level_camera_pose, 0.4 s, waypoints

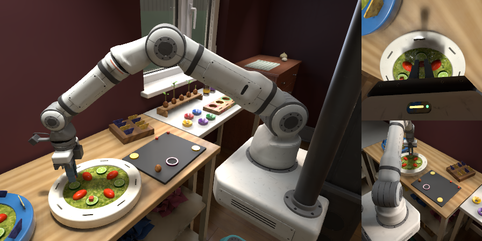R -344 524 599, 1 100 0, -13 0 99, 12. Base. Camera 1406, 1 45 89, 100 -3 0
R414631400501600500487500599012 B500500500

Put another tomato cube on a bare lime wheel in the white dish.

R413632399501600500488500599011
